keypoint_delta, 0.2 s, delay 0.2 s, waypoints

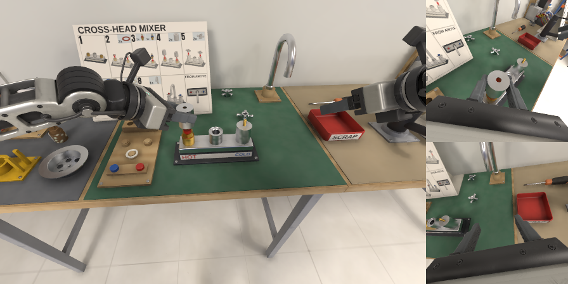R 292 230 355, -20 68 70, 96 0 27, 74. L -67 259 368, 65 55 52, 63 0 -78, 40. Base. Head -1 44. Camera 398, 0 69 72, 100 0 0

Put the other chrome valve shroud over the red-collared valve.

R499500500 L498533500496499506509499491 B500500500
